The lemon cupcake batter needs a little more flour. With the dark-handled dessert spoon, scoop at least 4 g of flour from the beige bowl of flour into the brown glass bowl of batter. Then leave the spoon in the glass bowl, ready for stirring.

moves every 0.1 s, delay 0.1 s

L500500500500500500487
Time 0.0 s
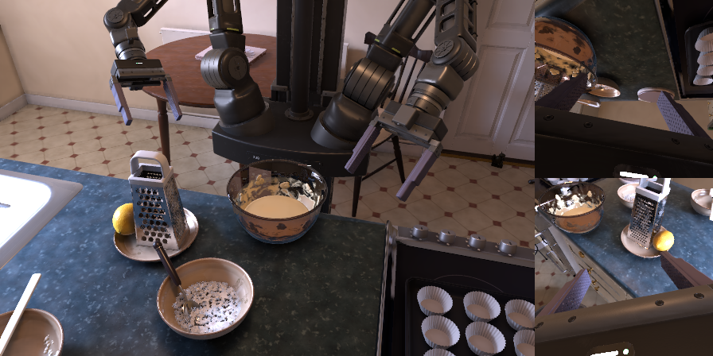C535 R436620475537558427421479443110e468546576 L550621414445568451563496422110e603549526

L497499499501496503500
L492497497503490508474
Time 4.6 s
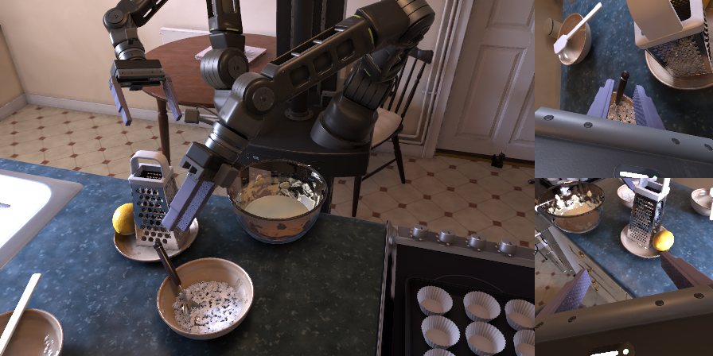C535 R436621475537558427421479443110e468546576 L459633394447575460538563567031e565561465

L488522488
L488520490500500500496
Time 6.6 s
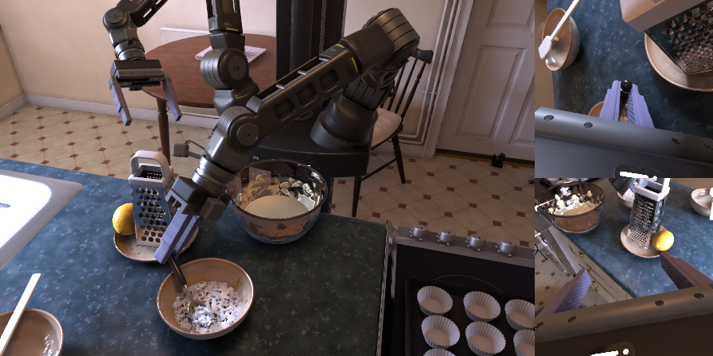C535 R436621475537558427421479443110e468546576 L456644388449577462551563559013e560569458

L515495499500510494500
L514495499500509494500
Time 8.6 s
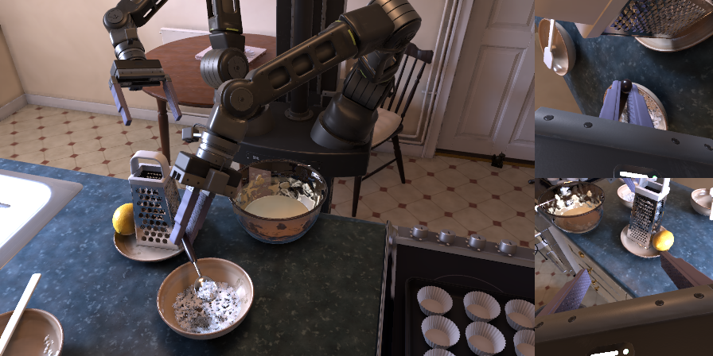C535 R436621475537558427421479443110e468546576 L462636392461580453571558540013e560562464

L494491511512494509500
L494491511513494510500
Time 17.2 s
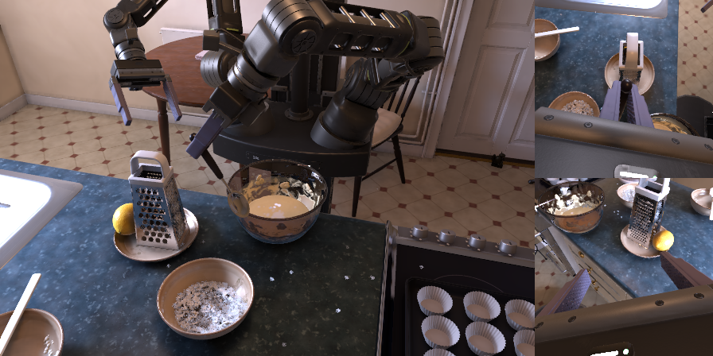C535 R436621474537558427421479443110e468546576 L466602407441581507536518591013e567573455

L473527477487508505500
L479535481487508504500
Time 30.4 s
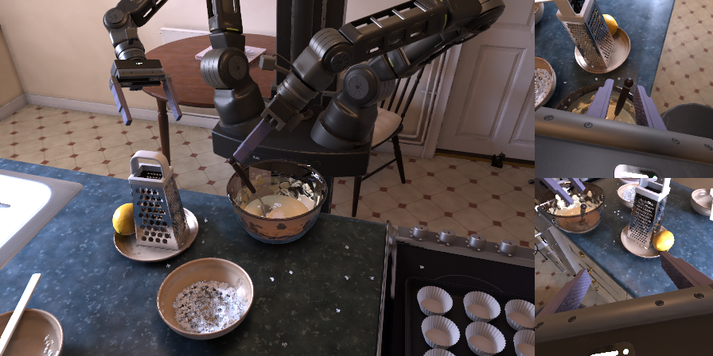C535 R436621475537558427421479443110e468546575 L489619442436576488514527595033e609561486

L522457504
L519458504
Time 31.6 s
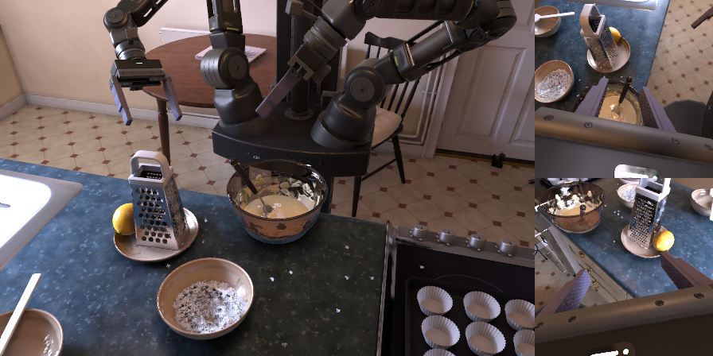C535 R436621475537558427421479443110e468546576 L499599444436576488514527595049e616566488

hold
hold
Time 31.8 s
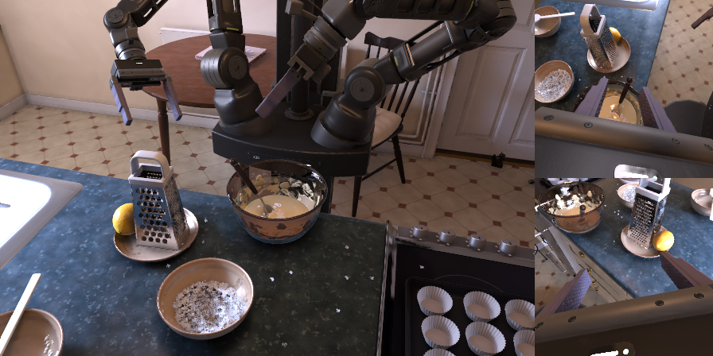C535 R436621475537558427421479443110e468546576 L499599444436576488514527595049e616566488

L500500500
hold
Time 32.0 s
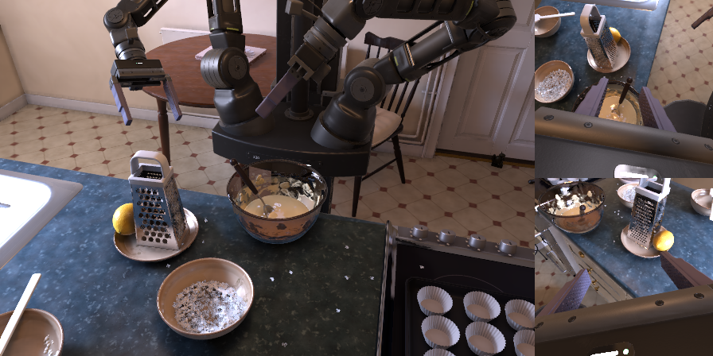C535 R436621475537558427421479443110e468546576 L499599444436576488514527595049e616566488

hold
hold
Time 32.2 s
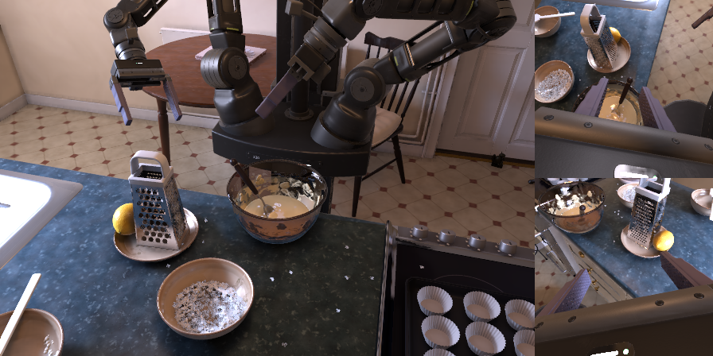C535 R436621475537558427421479443110e468546576 L498599443436576488514527595049e616566488

hold
hold
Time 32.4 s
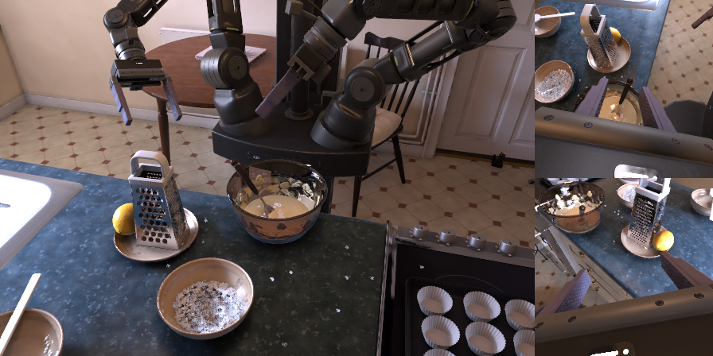C535 R436621475537558427421479443110e468546576 L498599443436576488514527595049e616566488

hold
hold
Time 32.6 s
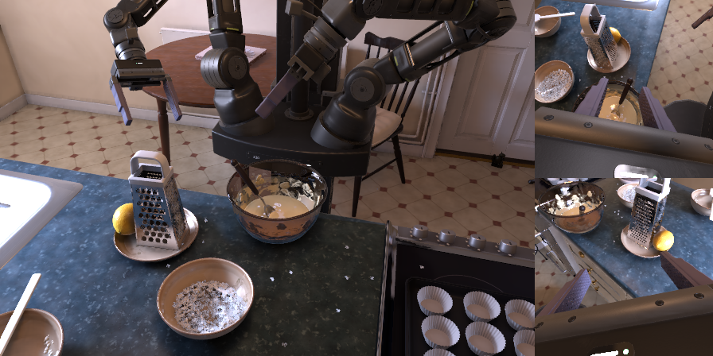C535 R436621475537558427421479443110e468546576 L498599443436576488514527595049e616566488

hold
hold
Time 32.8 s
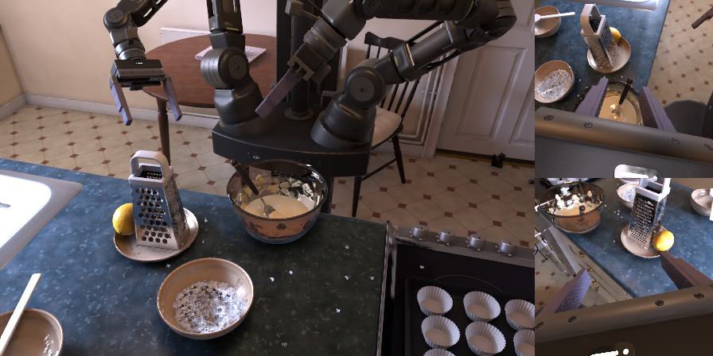C535 R436621475537558427421479443110e468546576 L498599443436576488514527595049e616566488

hold
hold
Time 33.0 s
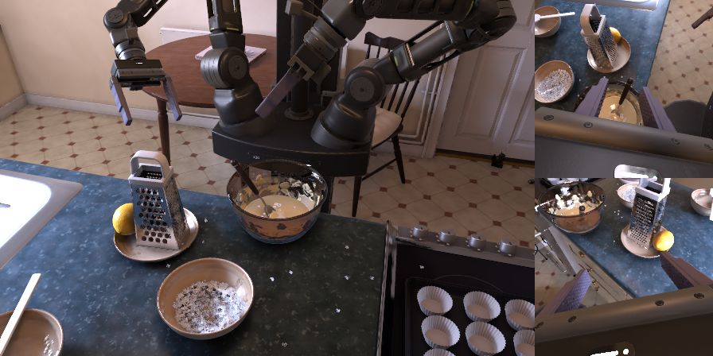C535 R436621475537558427421479443110e468546576 L498599443436576488514527595049e616566488

hold
hold
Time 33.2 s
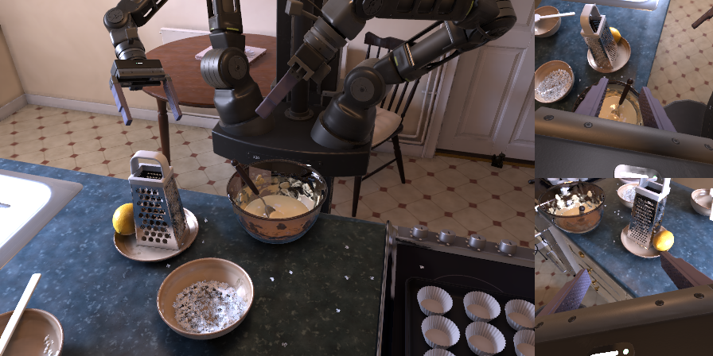C535 R436621475537558427421479443110e468546576 L498599443436576488514527595049e616566488

hold
hold
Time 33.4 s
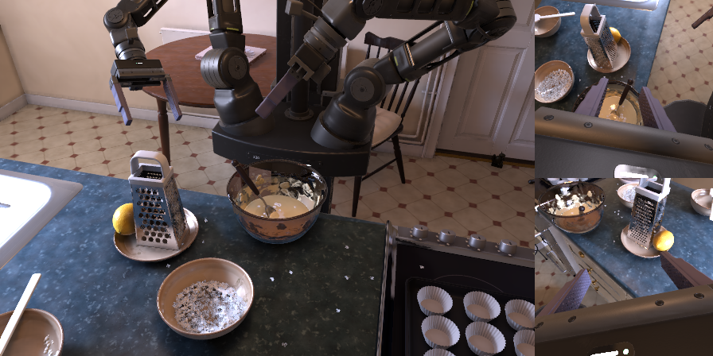C535 R436621475537558427421479443110e468546576 L498599443436576488514527595049e616566488

hold
hold
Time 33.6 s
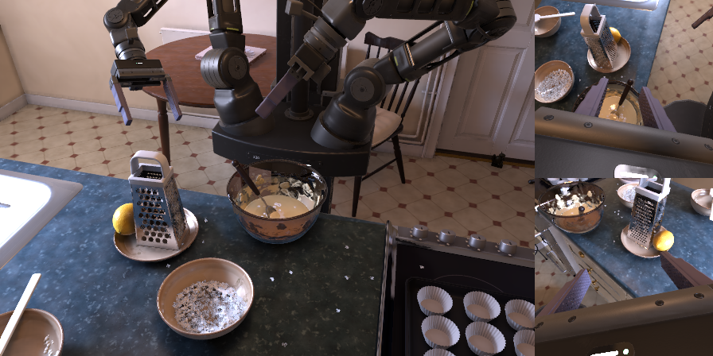C535 R436621475537558427421479443110e468546576 L498599443436576488514527595049e616566488

hold
hold
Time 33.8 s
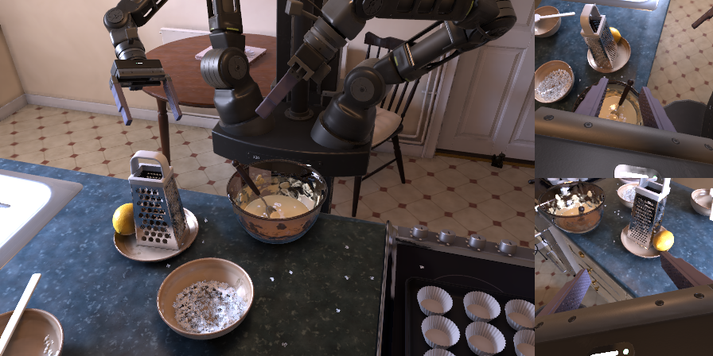C535 R436621475537558427421479443110e468546576 L498599443436576488514527595049e616566488

hold
hold
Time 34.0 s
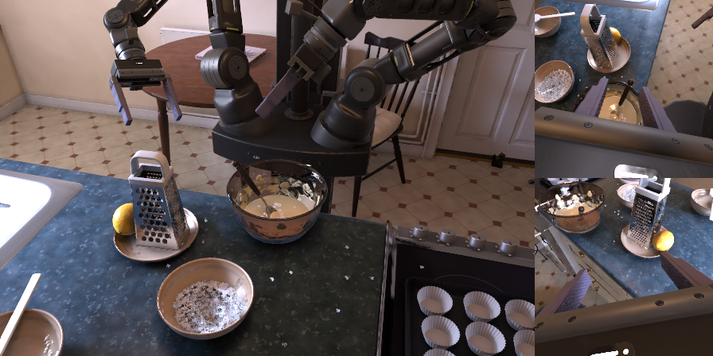C535 R436621475537558427421479443110e468546576 L498599443436576488514527595049e616566488

hold
hold
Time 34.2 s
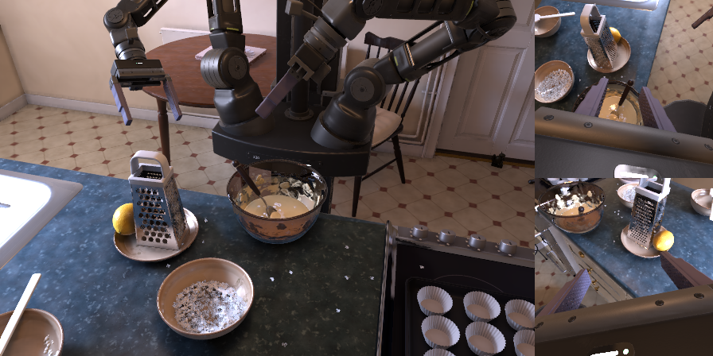C535 R436621475537558427421479443110e468546576 L498599443436576488514527595049e616566488

hold
hold
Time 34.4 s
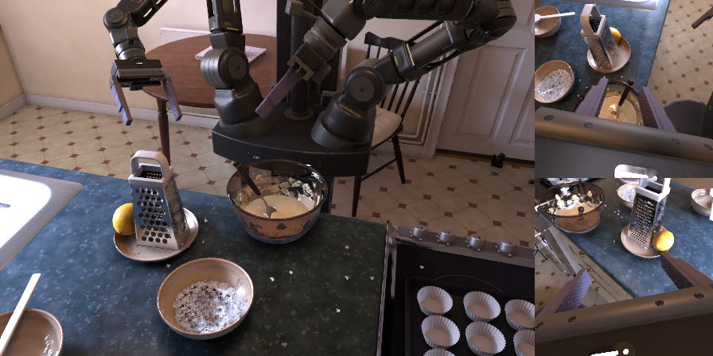C535 R436621475537558427421479443110e468546576 L498599443436576488514527595049e616566488

hold
hold
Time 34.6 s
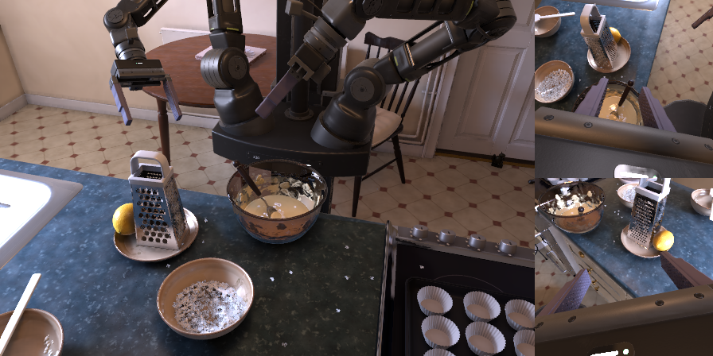C535 R436621475537558427421479443110e468546576 L498599443436576488514527595049e616566488

hold
